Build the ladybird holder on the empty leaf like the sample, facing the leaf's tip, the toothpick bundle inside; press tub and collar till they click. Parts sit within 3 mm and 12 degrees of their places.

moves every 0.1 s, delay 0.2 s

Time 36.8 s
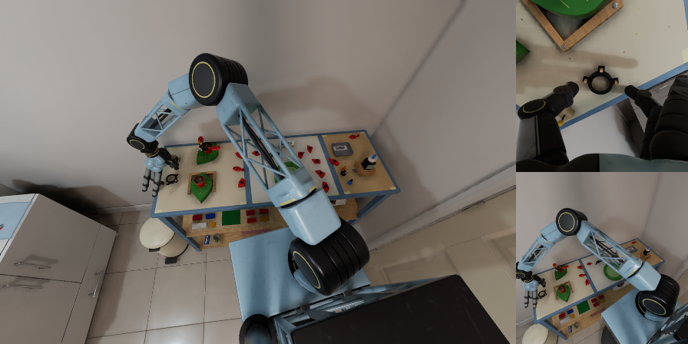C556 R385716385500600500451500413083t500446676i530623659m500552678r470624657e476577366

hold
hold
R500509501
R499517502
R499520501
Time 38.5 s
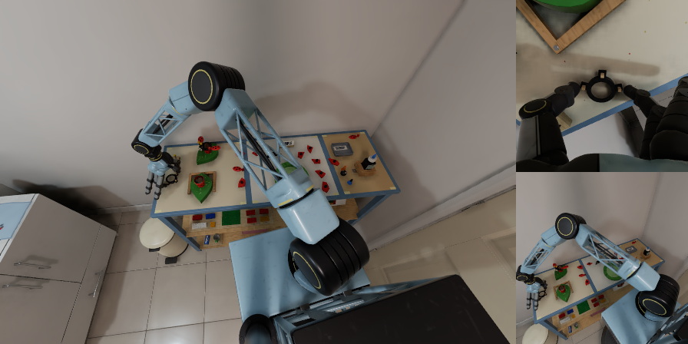C556 R385724385500600500451500413075t500450676i530625657m500548678r470624657e473582367

Rt500504500i500495505m500493499r500496504
Rt500506500i500493506m500492499r500494505
Rt500506499i500494505m500492499r500494505
Rt500506499i500495504r500495504
Rt500507499i500495504m500491499r500494505
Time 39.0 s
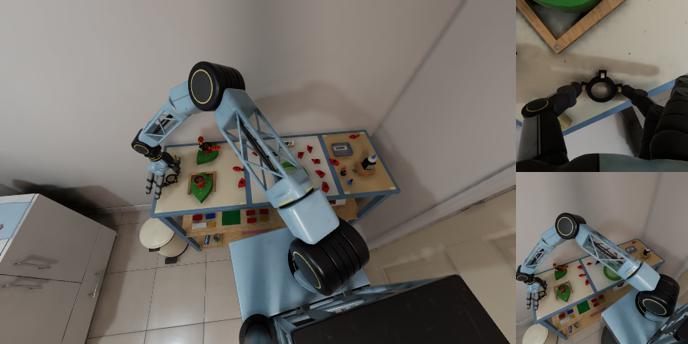C556 R385724385500600500451500413069t500453676i530621661m500545678r470621660e473582367

Rt500507499i500494504m500489499r500493505
R501493499t500508499i500494504m500488498
R504479499500502500500t500509499i500493504m500487498r500496503
R513465497500509501500i500492505m500487498r500493504
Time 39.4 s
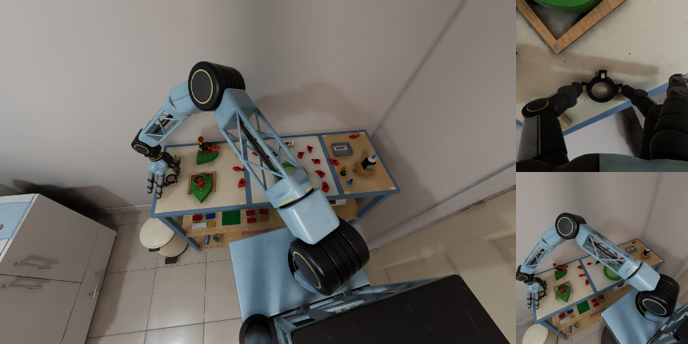C556 R385724385500600500451500413068t500454676i530614666m500545678r470614666e473582367

R526456492500519500500i500492505r500493504
R537454489500528500500i500492505r500496503
R543456487500532500500i500493504r500494503
R549462486499533500500
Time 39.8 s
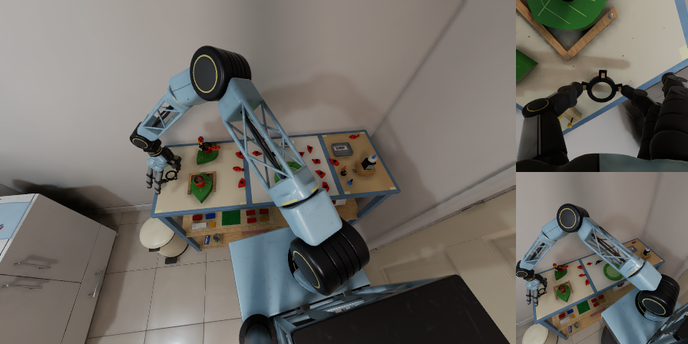C556 R390711384499600500439500421067t500454676i530605671m500544678r470606671e479570363

R553470485499534499500r500501499
R555483485499532499500
R553498485499529499500i500498501
R540511488499521499500
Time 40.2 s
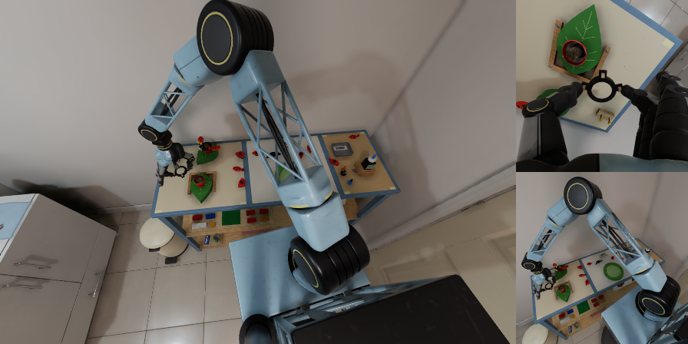C556 R410695378499600501409499458067t500454676i530599675m500544678r470597677e491546353

R520520494499511499500e499503503
R505519499
R501511500
hold
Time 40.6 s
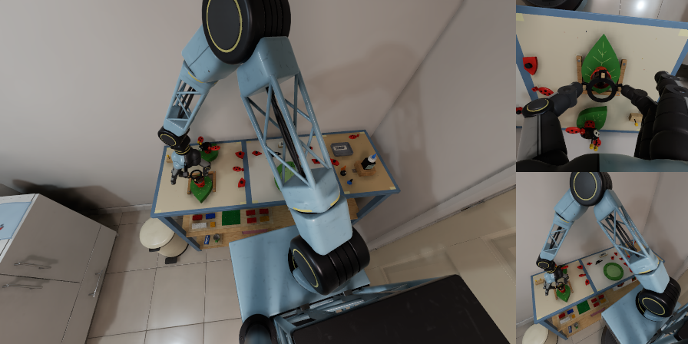C556 R426698373499600501401499488067t500454676i530598676m500544678r470602674e495539348

R500499499500500500500
hold
hold
hold
